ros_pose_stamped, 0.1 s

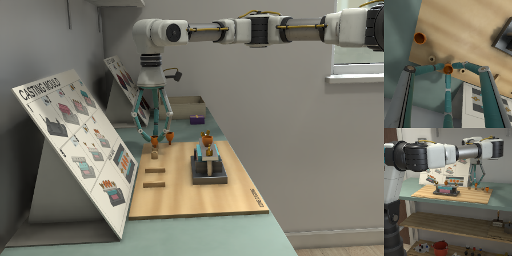R 662 -257 59, 0 0 -100, 0 100 0, 21, tips 0 -17 199, 15 9 199, -14 9 199. Base. Camera 473 851 334, 7 -97 -22, -100 -7 -2
pose: {position: {x: 0.6624, y: -0.2575, z: 0.0588}, orientation: {x: 0.000, y: -1.000, z: 0.001, w: 0.000}}
gripper: {position: 0.0211}
thumb: {thumb_x: 0.0000, thumb_y: -0.0167, thumb_z: 0.1991}
index: {index_x: 0.0152, index_y: 0.0086, index_z: 0.1991}
middle: {middle_x: -0.0142, middle_y: 0.0087, middle_z: 0.1993}
base: {forward: 0.0000, left: 0.0000, turn_left: 0.000}

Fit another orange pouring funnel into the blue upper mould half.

pose: {position: {x: 0.6486, y: -0.2460, z: 0.0953}, orientation: {x: 0.000, y: -1.000, z: 0.001, w: 0.000}}
gripper: {position: 0.0061}
thumb: {thumb_x: 0.0000, thumb_y: -0.0094, thumb_z: 0.1971}
index: {index_x: 0.0070, index_y: 0.0042, index_z: 0.1963}
middle: {middle_x: -0.0051, middle_y: 0.0030, middle_z: 0.1958}
base: {forward: 0.0000, left: -0.0001, turn_left: 0.000}
